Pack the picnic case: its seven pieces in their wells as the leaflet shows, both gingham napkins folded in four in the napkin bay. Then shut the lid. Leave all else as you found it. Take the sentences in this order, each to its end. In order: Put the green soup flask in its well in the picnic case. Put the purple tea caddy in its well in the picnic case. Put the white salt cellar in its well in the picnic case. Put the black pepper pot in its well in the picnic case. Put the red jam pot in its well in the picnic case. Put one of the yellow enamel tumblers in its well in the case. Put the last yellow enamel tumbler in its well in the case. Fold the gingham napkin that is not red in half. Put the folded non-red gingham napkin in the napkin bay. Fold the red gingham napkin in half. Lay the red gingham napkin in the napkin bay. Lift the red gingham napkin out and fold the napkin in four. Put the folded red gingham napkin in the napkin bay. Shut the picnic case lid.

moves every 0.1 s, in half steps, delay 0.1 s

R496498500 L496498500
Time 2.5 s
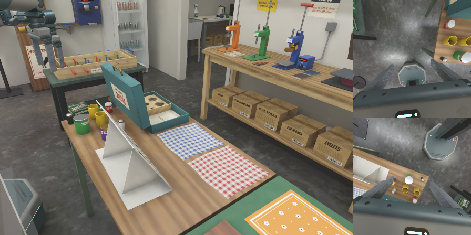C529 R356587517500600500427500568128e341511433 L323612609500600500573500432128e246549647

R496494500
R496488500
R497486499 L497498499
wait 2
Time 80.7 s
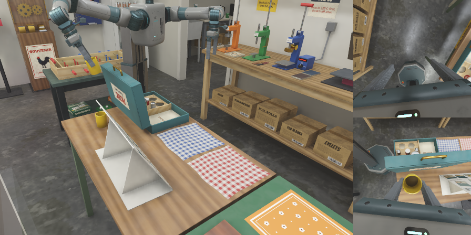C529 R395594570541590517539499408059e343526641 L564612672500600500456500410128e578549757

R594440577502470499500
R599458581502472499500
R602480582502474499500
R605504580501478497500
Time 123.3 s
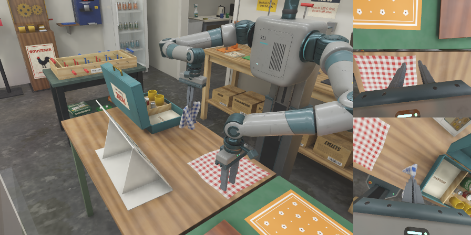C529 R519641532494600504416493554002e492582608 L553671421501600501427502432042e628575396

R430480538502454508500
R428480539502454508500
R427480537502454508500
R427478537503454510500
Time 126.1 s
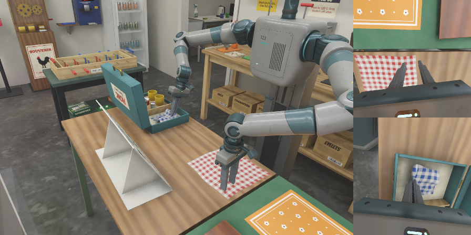C529 R498677572476596484421471446002e515584663 L553671421502600501427502432042e628575396

hold
R503496501500500500524
hold
R503494501
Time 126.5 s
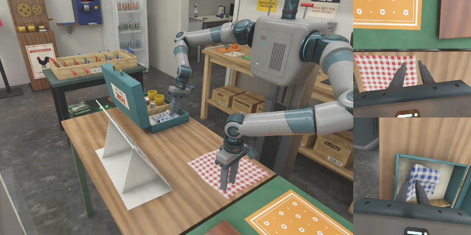C529 R498677573477596484421472446026e515583663 L553671421502600501427502432042e628575396

R504488500
R510464502501498497500
R514434506504498494500
R518402509507500488500
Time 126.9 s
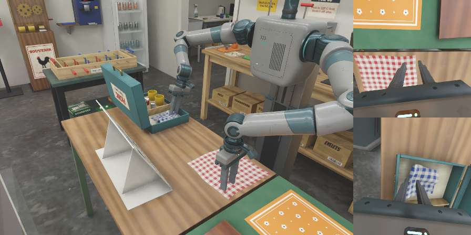C529 R499673573478596484421473445026e515582664 L553671421502600501427502432042e628575396

R519388511512504483500
R514410506510518484500
R508448503508532489500
R503486501505542493500
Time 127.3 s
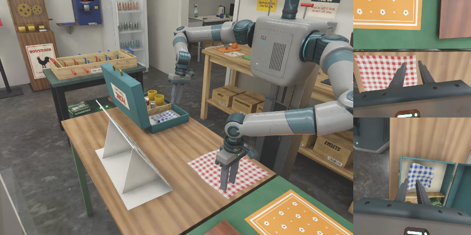C529 R502656574485598490416482449026e514576665 L553671421501600501427502432042e628575396

R500508500503546496500e483510473
R501518502503546496500
R500520504501546497500
R501514506501544497500
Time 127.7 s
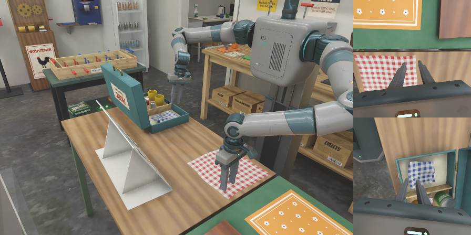C529 R501658575486599497404486474026e511577661 L553671421502600501426502432042e628575396

R501508511501544497500
R502498513501546497500
R503492512500546496500
R505488506498546496500
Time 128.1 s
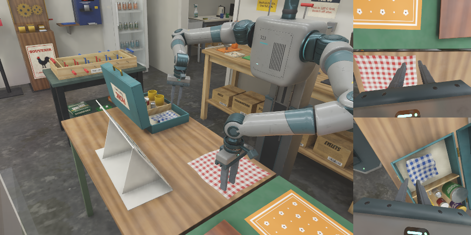C529 R501659576488599501401488502026e511579660 L553671421501600501427502432042e628575396

R505486502499544498500
R506486495499544498500
R507486483499546498500
R509492472499546498500
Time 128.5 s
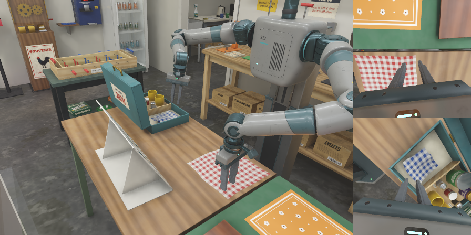C529 R502657576490599503406490533026e510579658 L553671421501600501427502432042e628575396

R511496457499546498500e471516449
R511502444499546498500
R511506430499546498500
R514514418499544498500
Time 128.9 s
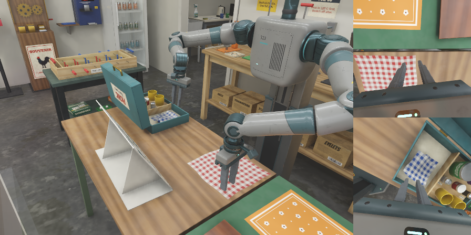C529 R503657567493600505419491558026e504583648 L553671421502600501427502432042e628575396

R516518408499544498500
R518520398499544498500
R518520389499546498500
R518522385499546498500
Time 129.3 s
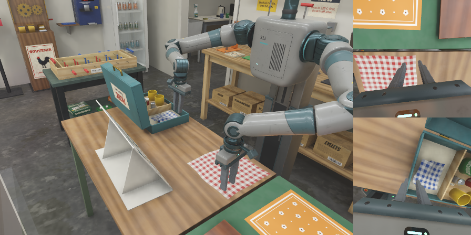C529 R506660552496600506435493576026e500589635 L553671421502600501427502432042e628575396

R520522380499546498500
R522522379498544501500
R523520376498544501500e499534374
R524516375496546502500
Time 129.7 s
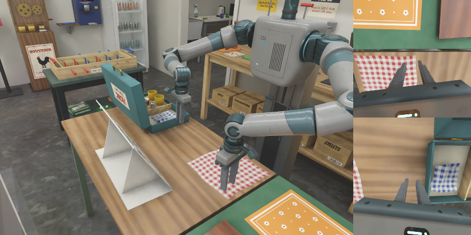C529 R509665527499600507462493592026e498600607 L553671421502600501427502432042e628575396

R524512373496546500500
R526510374496546500500
R526506374496544500500
R527504376496544502500
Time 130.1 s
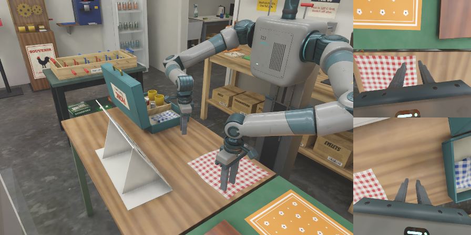C529 R513667507501600506486495599026e500603590 L553671421501600501427502432042e628575396

R526502379496544502500
R527500381496546502500
R529500384496546502500
R529502389496546502500
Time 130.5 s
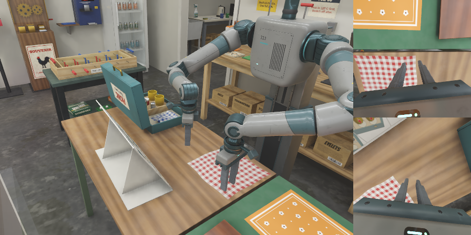C529 R518668485502600504514496599026e505606569 L553671421501600501427502432042e628575396

R526508397496544502500
R520514417496536502500
R513516443496528502500
R507512472496516502500
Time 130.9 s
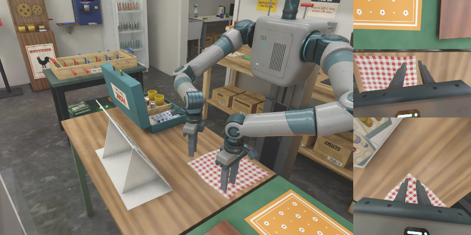C529 R522670468503600503539496592026e514607552 L553671421501600501427502432042e628575396

R502506490496508502500
hold
hold
hold
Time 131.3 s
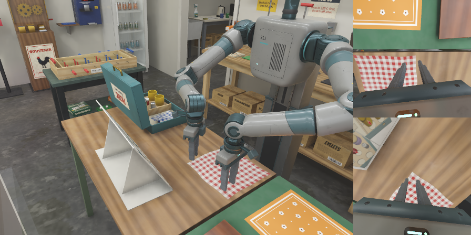C529 R522671465502600501544498590026e516608549 L553671421501600501426502432042e628575396

R499518503500500500508 L499520503500500500492
R496538502 L499540503
R496548500498500501500 L497550504
R494544501 L496546502500498500500
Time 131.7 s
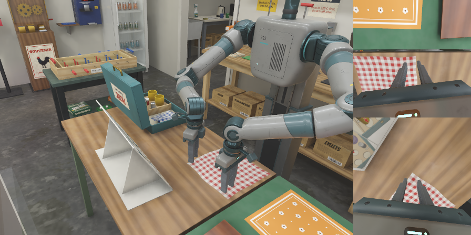C529 R522675465502600501544498590034e516609549 L553675421502600501426502432034e628576396

R496538502 L496538502
R497530504 L497530504e484512508
R500516500 Le489506505
R500506500 L499506503
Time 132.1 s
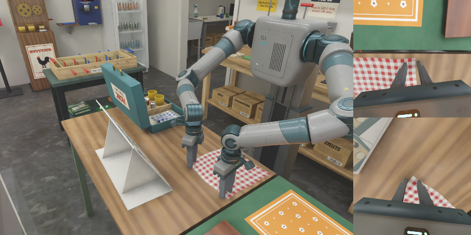C529 R521682465502600501544499590034e518612550 L552682421502600501427502432034e626580398

R501504502501498502500
hold
hold
R502504504500500500490 L504504503500500500466
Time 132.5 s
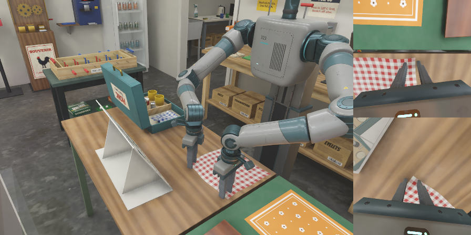C529 R521682465501600501543499590034e518612549 L552682421502600501427502432034e625580398

R504504505500500500490 L504504505
R504504505500500500490 L506506504
R505504506502500499490 L506506504
R505504506502500499490 L509506505
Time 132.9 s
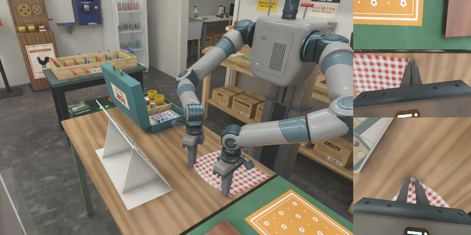C529 R522682465501600501543499590014e518612549 L552682421502600501427502432002e625580398

R506504508500500500493 L510504506
R505500506500500500495 L509502505
R506494508 L510494506
R516478515498500501500 L519480511498500501500
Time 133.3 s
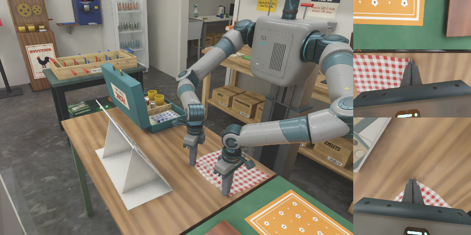C529 R523682465501600501543499590002e518613550 L553682422502600501427502432002e626580398

R529460524497500504495 L532462520497500504500
R546442536496500506500 L549442532495500507500
R557436544496500506500 L558434539495500507500
R555444540496500506500 L555442536495500507500
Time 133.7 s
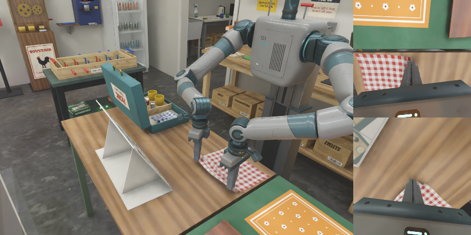C529 R528675469498600498543502590002e516613553 L558675425498600499427498432002e631577395

R543460535498500505500 L543458530
R526478521 L524476517
L511488508
hold
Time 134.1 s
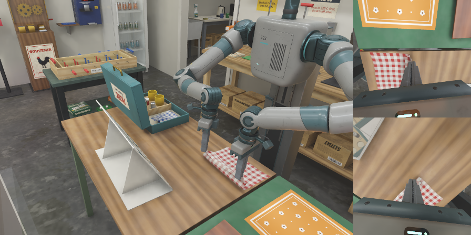C529 R535668474495600496543505590002e515613557 L565669430496600498427495432002e638574393

R500498504
hold
R503496507 L505496502498500501500
R520488515499500503500 L521488512497500504500
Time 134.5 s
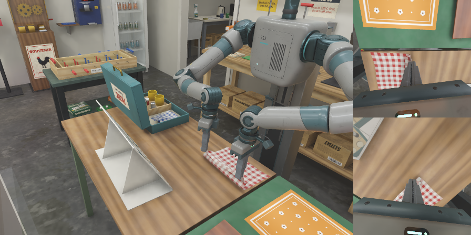C529 R535668474496600497543505590002e515613557 L565668430496600498427496432002e639574393

R542480527498500505500 L543480524495500504500
R566482541495500509500 L566480537493500508500e547494491
R585492552494500510500 L585490548492500511500e552498493
R591512556494500510500 L592510553492500511500e554518496
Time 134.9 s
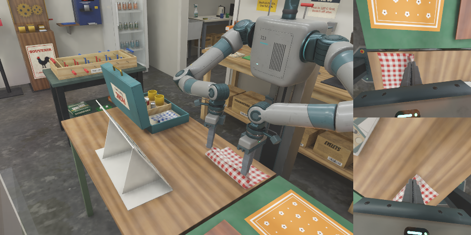C529 R543666478492600494543509590002e515614558 L573666434492600495427491432002e644573392

R591532556494500510500 L592530553494498510500e550536503
R585550552495500509500 L584550551493498508500e541546502
R577560550495500509500 L577558545493500508500
R562556541497500508500 L561554539495500507500
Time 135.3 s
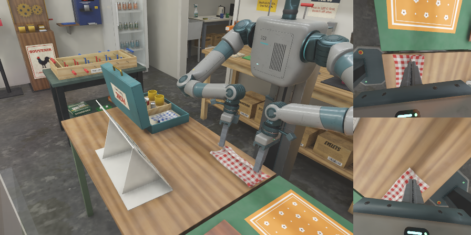C529 R561673489485598489542516589002e521625562 L590673444485598490428483433002e654580392

R545544534496500506500 L545544529496500506500
R527526520 L527526518
L512512507498500501500
R502504504 L504502503
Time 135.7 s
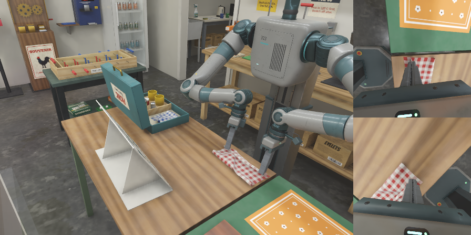C529 R567679492483598488542519589002e524630564 L596679448482598489429480433002e657585393

hold
hold
hold
hold
R502500504501500502540 L503500501499500498540
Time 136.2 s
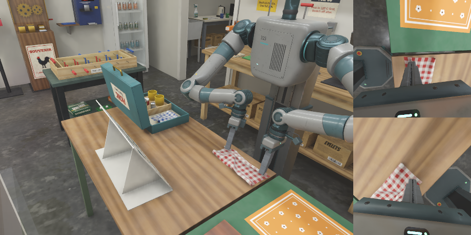C529 R567679493483598488542518589002e525630564 L596679448483598489429480433002e657585393

L505500502
R504500505
R508496507 L508496507
R525486519503502496500 L523492516502500499500
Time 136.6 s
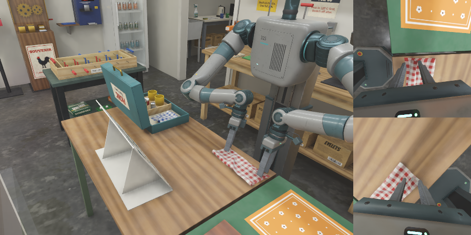C529 R567679493482598488541518589042e525630564 L597679448483598489429480433042e657585393

R542470527507500492500 L537482522509500496500
R542442518510494484500e491472467 L539466512519500489500
R532420498512486479500e460424448 L530448497527500483500
R515428462508476479500e446400442 L518436469526500485500
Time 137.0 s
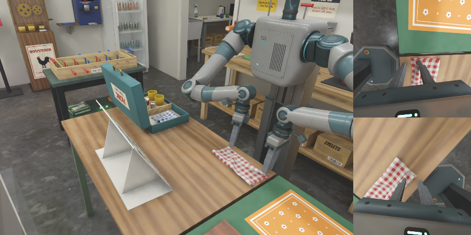C529 R574671496490599492540511591042e524626559 L603674450489599498428490432042e664580392

R503454432504466480500e462416447 L513434443519502489500
R497482415500460482500e482446458 L512444414511502495500
R495492407498458481500e494462461 L510456396506502499500
R495500407498456481500 L510470382
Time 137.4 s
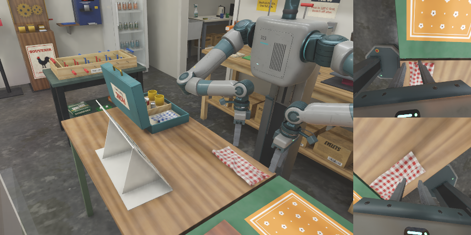C529 R574666482503600494519505598042e519614550 L605664437494600507427500432042e679568392

R493504406498456483500 L508478378503500501500
R493502408499456485500 L507482377501500502500
R494500418499458489500 L506484378501500502500
R497496457500458500500 L510490387500498500500
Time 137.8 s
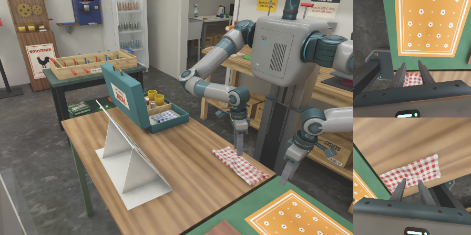C529 R573666466514599497493504600042e522609541 L606661414493599509427501432042e690565394

R499496498501460511500 L511494402496496497500
R499502516500458513500 L509494436496498495500e499490498
R494506512499456512500 L506490471495502494500
R492506502498456510500 L504490494
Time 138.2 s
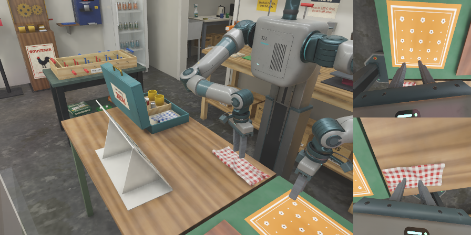C529 R573666465509600501470502596042e522605537 L608661401494599508427501431042e692564395

R493498495498458510500
R497494493497466512500
R501492497497476512500 L502498504498500501500
hold
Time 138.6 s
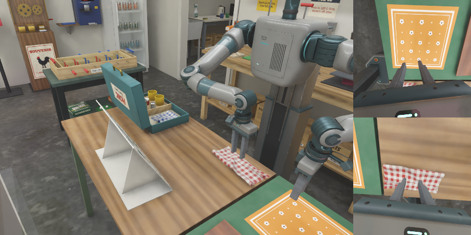C529 R572667464502600501448500586042e523602534 L608660400496600507427502432042e691563394

R499496503500496504500
L499496503
hold
hold
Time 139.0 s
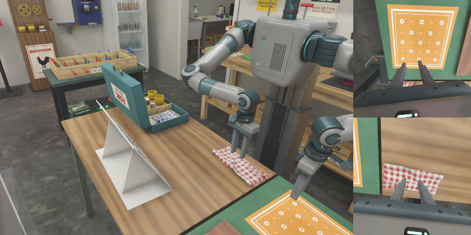C529 R572666464499600501445499584042e523600533 L608660401495600507427501432042e691563395

R515524513497506499524
R526548523497514499500
R529570528497516499500
R521572521
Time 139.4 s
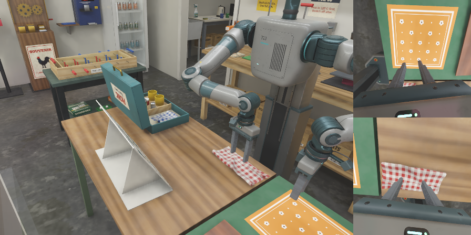C529 R574672466500600500450500586066e524603534 L608660401495600507427501432042e691563395

R512564512500506500500
R505546506
R504526503
hold
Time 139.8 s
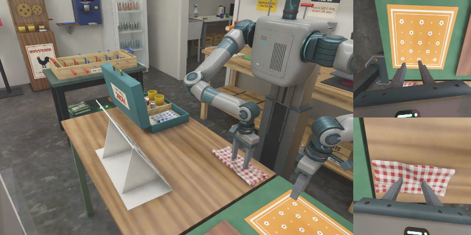C529 R576682468500600500453500588066e527610537 L608660401495600507427501432042e691563395

hold
hold
R498510501497500499490
R498510501497500499490
R496510500497500499490
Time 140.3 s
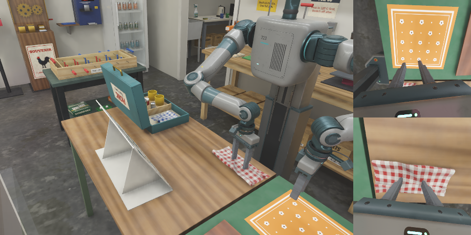C529 R576682468500600500453500588058e527610536 L608660401495600507427501432042e691563394

R495510498498500501490
R493508499498500501490
R493508499498500501490
R493506499497500499490
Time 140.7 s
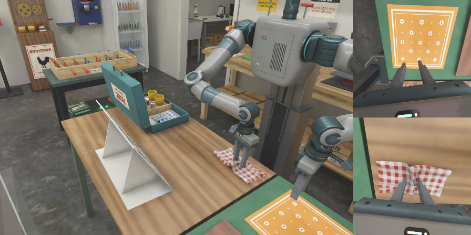C529 R576682467500600501453499588039e527610536 L608660401495600507427501432042e691563394

R496504500497500499490
R496500502498500501490
R499494503498500501490
R502478504498500501490
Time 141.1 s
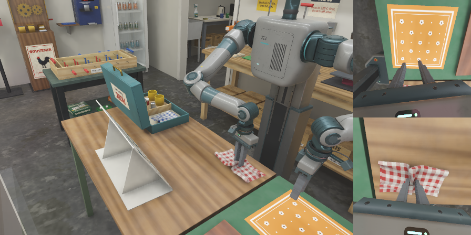C529 R575682467500600500452500588020e526610537 L608660401495600507427501432042e691563394

R504458505498500501491
R505436506500500500495
R507428505
R506432504
